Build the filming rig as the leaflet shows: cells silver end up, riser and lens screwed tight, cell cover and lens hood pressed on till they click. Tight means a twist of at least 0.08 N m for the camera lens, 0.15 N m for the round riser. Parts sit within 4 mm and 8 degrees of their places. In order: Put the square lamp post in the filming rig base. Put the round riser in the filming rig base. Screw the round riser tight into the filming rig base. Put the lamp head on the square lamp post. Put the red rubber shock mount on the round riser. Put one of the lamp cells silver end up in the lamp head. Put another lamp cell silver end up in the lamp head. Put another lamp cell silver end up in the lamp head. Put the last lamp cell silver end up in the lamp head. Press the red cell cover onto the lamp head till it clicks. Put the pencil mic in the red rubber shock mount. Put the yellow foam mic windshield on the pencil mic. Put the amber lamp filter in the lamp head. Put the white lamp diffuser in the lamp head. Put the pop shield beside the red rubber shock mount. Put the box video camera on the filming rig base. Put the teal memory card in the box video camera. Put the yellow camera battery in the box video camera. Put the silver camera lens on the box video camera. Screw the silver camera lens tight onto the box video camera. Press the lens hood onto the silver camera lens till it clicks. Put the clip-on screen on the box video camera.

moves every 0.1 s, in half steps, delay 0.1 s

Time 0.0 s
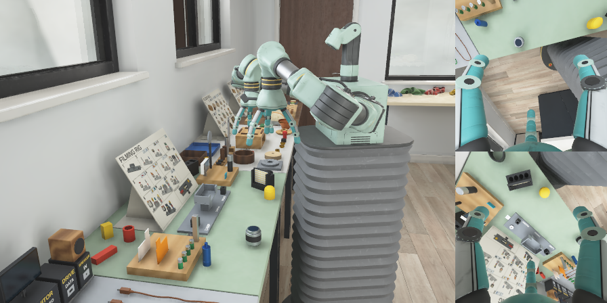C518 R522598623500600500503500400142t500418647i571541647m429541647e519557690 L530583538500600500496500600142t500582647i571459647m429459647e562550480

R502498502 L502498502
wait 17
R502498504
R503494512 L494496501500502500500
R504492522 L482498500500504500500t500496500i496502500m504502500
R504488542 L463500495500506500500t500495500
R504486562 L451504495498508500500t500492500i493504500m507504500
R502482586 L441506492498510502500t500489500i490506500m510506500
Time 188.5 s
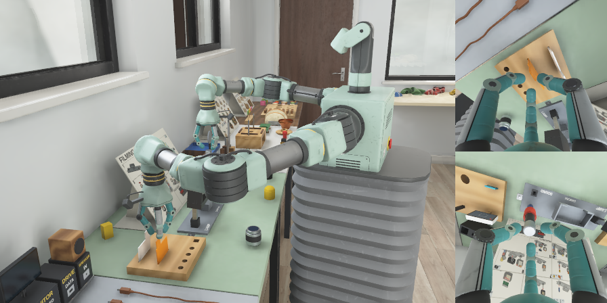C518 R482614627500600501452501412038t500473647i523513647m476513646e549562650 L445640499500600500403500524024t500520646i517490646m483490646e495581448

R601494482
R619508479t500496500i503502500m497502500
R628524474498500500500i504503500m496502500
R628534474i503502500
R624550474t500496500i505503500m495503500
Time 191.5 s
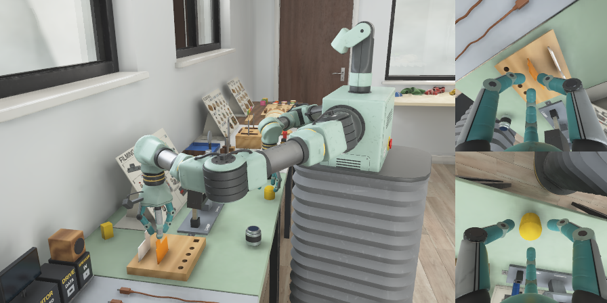C518 R539659617500600500451500413063t500460647i534519647m466520647e582600673 L445640499500600500403500524024t500520646i517490646m483490646e495581448

R504512500i495497500
R502506502t500506500i495497500m504497500
R502500502t500506500i495497500m504497500
Rt500506500i495497500m504498500
Rt500506500i495497500m504498500
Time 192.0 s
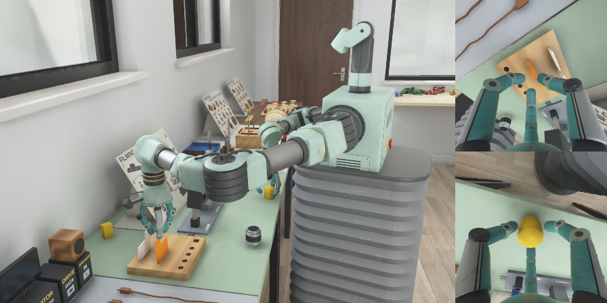C518 R539661617500600500451500413049t500468647i528516647m471516647e582601672 L445640499500600500403500524024t500520646i517490646m483490646e495581448

Rt500506500i495497500m504498500
Rt500506500i495497500m504498500
Rt500502499i497498499m502499499
R502492500t500506497i492495496m508495497
R502486500t500510496i487492494m513492495
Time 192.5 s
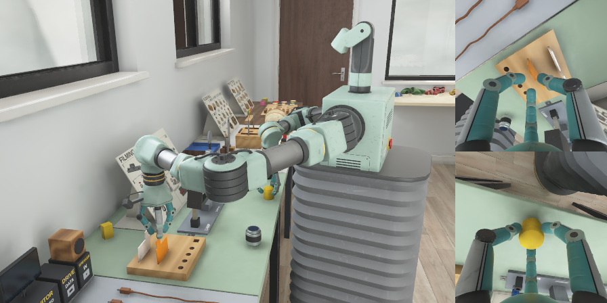C518 R539661617500600500451500413040t500473647i524513647m474515647e582601672 L445640499500600500403500524024t500520646i517490646m483490646e495581448

R502476500t500511495i485492493m514492494
R504472500t500511496i486492494
R504472502
R504480502
R502488502
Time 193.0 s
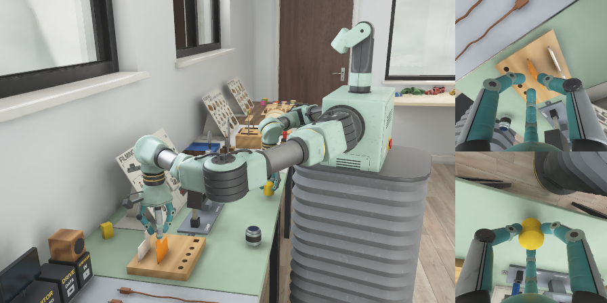C518 R540656617500600500451500413038t500474646i523513646m475514646e582598673 L445640499500600500403500524024t500520646i517490646m483490646e495581448

R502494500
hold
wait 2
R500488502
R496476502
R488452503
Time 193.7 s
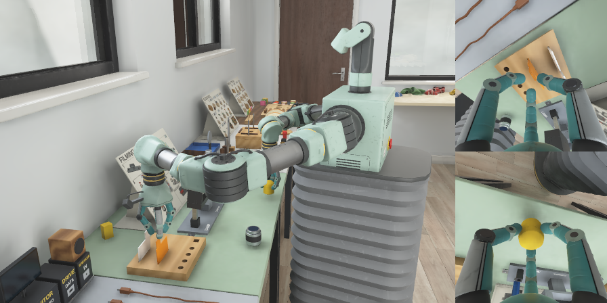C518 R539654617500600500451500413038t500474646i523513646m475514646e581596673 L445640499500600500403500524024t500520646i517490646m483490646e495581448

R480434504
R469410509
R455394512
R439386514
R427386515
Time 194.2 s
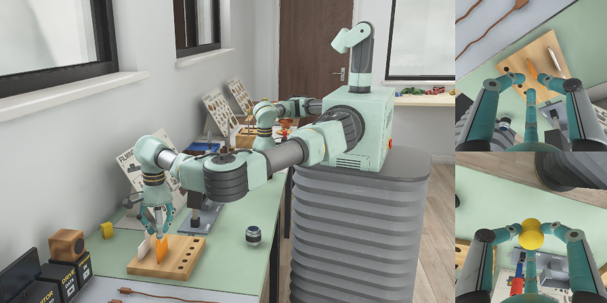C518 R531636618500600500451500413038t500474646i523513646m475514646e574582672 L445640499500600500403500524024t500520646i517490646m483490646e495581448

R417394518
R408402521
R400414524
R392424526
R386438527i486494494
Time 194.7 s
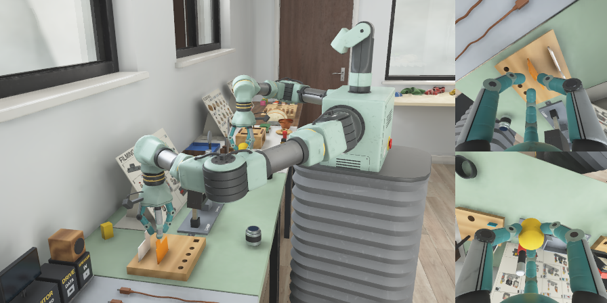C518 R509613622500600500451500413038t500474646i523513646m475515646e563564664 L445640499500600500403500524024t500520646i517490646m483490646e495581448

R382452527500498502500
R390472524
R406492523
R433510516
R459522512
